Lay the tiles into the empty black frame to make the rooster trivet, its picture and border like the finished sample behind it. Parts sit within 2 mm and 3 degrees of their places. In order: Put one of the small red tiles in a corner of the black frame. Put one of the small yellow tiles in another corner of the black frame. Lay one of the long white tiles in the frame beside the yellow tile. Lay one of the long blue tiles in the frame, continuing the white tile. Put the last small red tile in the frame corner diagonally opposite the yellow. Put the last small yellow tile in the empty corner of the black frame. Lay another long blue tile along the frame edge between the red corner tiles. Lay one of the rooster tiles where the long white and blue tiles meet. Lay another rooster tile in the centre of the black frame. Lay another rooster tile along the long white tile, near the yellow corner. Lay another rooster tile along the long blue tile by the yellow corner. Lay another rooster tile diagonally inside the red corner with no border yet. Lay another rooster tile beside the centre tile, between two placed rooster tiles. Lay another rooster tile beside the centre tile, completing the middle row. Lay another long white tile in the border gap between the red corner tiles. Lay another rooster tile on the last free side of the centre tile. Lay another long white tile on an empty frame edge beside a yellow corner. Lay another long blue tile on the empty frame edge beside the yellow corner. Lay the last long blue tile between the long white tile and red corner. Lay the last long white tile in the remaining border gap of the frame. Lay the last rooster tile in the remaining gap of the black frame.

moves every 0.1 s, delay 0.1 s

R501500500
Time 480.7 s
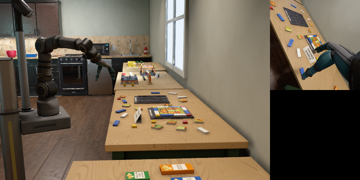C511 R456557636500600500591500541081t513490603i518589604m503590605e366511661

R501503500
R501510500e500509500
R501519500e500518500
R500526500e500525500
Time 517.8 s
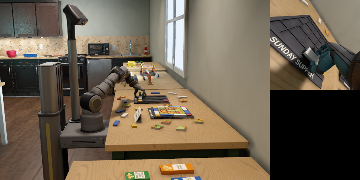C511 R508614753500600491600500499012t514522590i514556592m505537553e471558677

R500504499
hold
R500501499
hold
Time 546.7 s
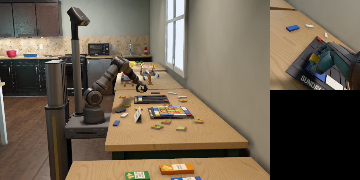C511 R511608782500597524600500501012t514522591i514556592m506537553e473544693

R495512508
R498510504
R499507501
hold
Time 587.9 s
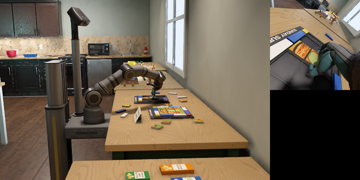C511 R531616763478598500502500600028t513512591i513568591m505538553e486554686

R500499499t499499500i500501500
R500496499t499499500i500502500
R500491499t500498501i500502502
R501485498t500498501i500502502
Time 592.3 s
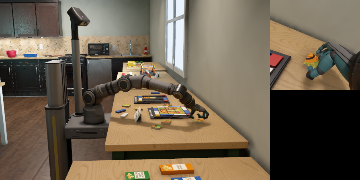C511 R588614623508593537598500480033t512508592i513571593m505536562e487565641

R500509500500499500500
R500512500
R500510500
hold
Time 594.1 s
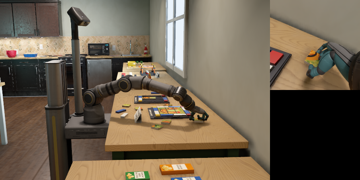C511 R587617624507593537598500481028t513511591i513567591m505536558e487564641

R478477540497498501500
R471481552497498501500
R467485560497497501500m500500498
R464491564496497501500
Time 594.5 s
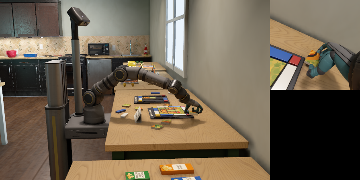C511 R581609636506594534599500483028t513512591i513568591m505536555e480549647

R463496565496497502500
R463500565496497502500t501505499m500501499
R463500565496497501500
R464500565496497501500
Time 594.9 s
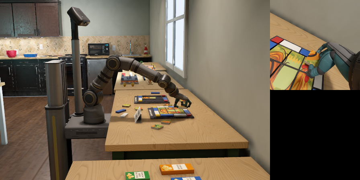C511 R568607659504595530599500486028t513512591i513568591m505537553e468535658

R464500565496497501500
R464500564496497501500
R464499564496497501500
R464499564496497501500
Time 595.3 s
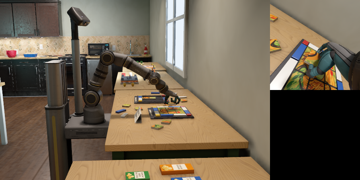C511 R556607682503597525599500490028t513512591i513568591m505537553e457529668

R464499565497497501500
R465499565497498501500
R465499565497498501500
R465499565496498500500
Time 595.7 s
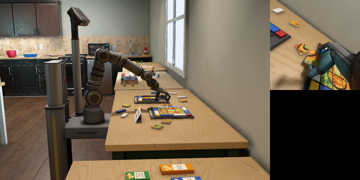C511 R543607705501598520600500493028t513512591i513568591m505537553e449527673

R465500565496497500500
R464499565496497500500
R465499564497497501500
R467499559497498500500
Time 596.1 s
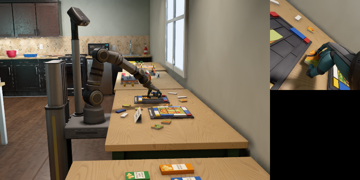C511 R530607728501599515600500497028t513512591i513568591m505537553e446527678

R471500552497498500500
R478504540
R485508528
R492509515500499500500
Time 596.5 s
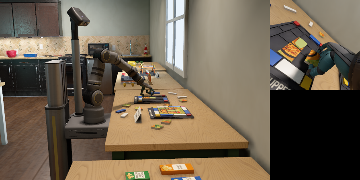C511 R520607747500599511600500499028t513512591i513568591m505537553e448528684

R497507505
R500505500
hold
R501501499
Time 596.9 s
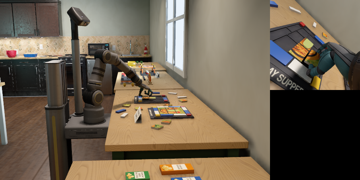C511 R518610751500599511600500500028t513512591i513568591m505537553e449529687

hold
hold
Rt499505499i501494499
hold
hold
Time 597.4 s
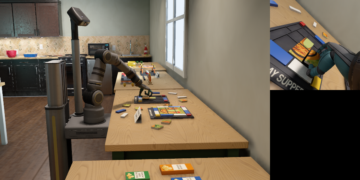C511 R518611751500599511600500500028t513512591i513568591m505537553e449529687

R501499498
hold
hold
hold
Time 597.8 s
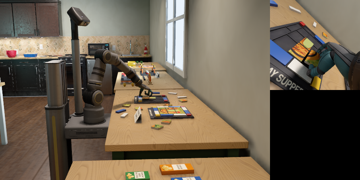C511 R518611751500599511600500500028t512512591i513568591m505537553e449529687

R500500499
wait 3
R500502500498501500500
R500505500
R501507500498501500500
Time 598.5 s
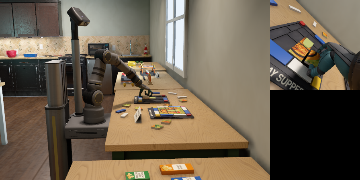C511 R518611751500600510600500499028t512512591i513568591m505537553e449529687

R501507500
R501506499
R500504499
R500502499
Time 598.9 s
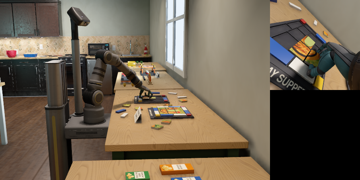C511 R518614751500600509600500499028t512512591i513568591m505537553e450530689

hold
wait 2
R501500499t500502500i500497500
Rt501500500i500499500
R500499499t499499500i500501500
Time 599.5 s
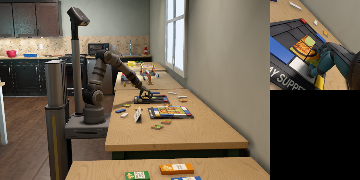C511 R518614751500600509600500499028t512512591i513568591m505537553e450530689

R500497499t499498500i500502500
R500491499t500497500i500502501
R501486498t500498501i500502502
R503482494501501500500t501498501i500501501m500499503
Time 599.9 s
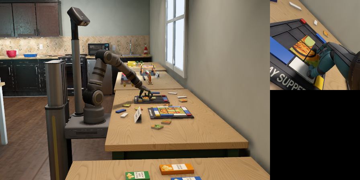C511 R518613751500600509600500499031t512510591i513570592m505537553e450530688

R506482489501503500500m500500505
R512487479502504500500m500500505
R517494469502506500500m500500505
R523498458503507500500m500500505
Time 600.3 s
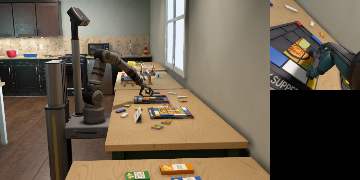C511 R520608748501599510600500496033t513508592i513571593m505537557e448529685

R527499451504509500500
R530499443504509500500m500500502
R531500438504509500500
R531500432504509499500
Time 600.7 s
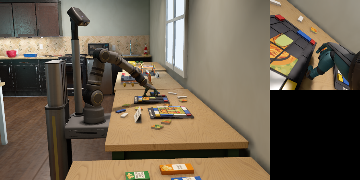C511 R528607732502599514599500486033t513508592i513571593m505537562e447527680

R530500427504510499500
R528500420503510499500
R525500416503510499500
R520499411503509499500
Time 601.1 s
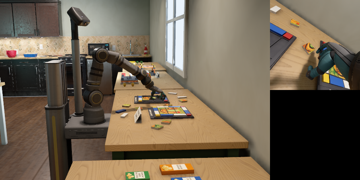C511 R539607707505598519597500475033t513508592i513571593m505537562e446526675

R515500407504509499500
R509500405504509498500
R504500405503510498500
R497499407503509498500
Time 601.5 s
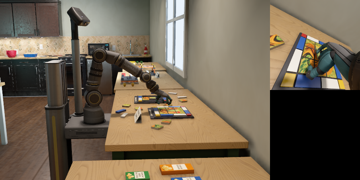C511 R545607675508597523593501464033t513508592i513571593m505537562e446526670

R491500409503509498500
R486500414503509498500
R483500419503509498500
R481500425503509498500
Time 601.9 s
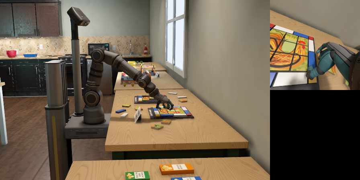C511 R542607643513596526589500454033t513508592i513571593m505537562e447526665

R479500430503509498500
R478500436503509498500
R479501441503509498500
R481505449502509498500
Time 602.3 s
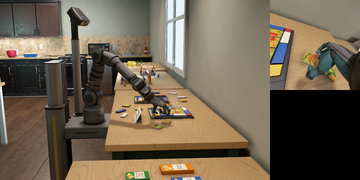C511 R535607618518594528583500444033t513508592i513571593m505537562e449527660

R484510457502508498500
R488514469501506498500
R492515479501504499500
R496513489
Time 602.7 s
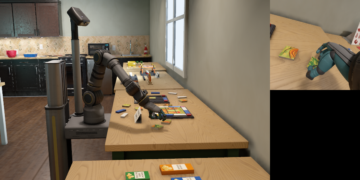C511 R529610602523593528577500436033t513508592i513571593m505537562e452529655

R499510496
R500506499
R500504500
hold
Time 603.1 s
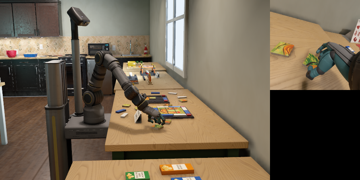C511 R528614599524593529576500435033t513508592i513571593m505537562e454530653

hold
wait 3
R501500501
hold
hold
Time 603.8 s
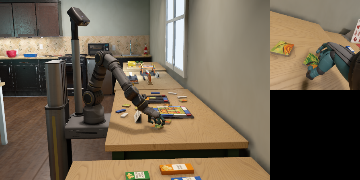C511 R528614599524593528576500435033t513508592i513571593m505537562e454530653

hold
R500505500
R500510500
R500512500
R501510500
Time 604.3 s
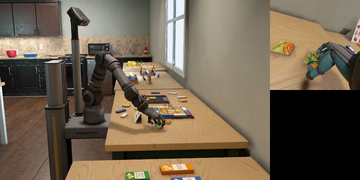C511 R528616599524593528576500435033t513508592i513571593m505537562e454530652

R501506501
hold
hold
R500500500
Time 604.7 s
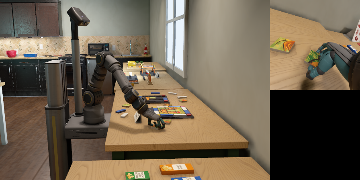C511 R528619600524593528576500435033t513508592i513571593m505537562e456531652

hold
Rt500503498i500497498
Rt501509498i501492498
Rt501506500i500499500
Rt500502500i500498500m500500499
Rt500502500i500496499m500500497
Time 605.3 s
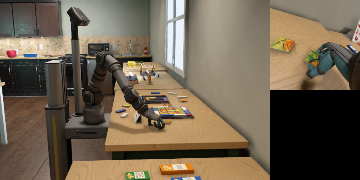C511 R528619600524593528576500435028t513512591i513568592m505537562e455531652

R501497500
R501493501500499500500t500504499i501494499m500500497
R501486506500497500500t500506499i501494499m500500497
R502481514500493501500
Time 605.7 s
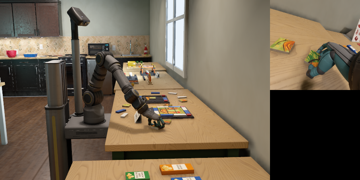C511 R528618600524593528576500435028t513511591i513568592m505537559e455531652

R504478527499488501500m500500497
R506478539498483501500
R507482552498478501500
R509486561497474502500m500500498
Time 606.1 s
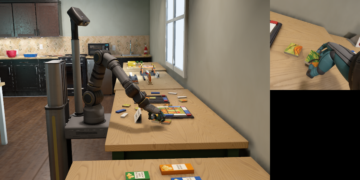C511 R529611608520593530584500445028t513512591i513568592m505537556e451529656

R510492567497472502500
R510496571497471501500
R509499573497472501500m500501498
R509499575497472500500
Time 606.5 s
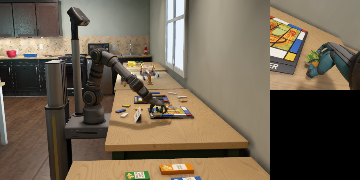C511 R532607630508595531597500475028t513512591i513568592m505537554e447527661

R508499578497472500500
R508499580497471500500
R506500583497471500500
R503500585497472499500
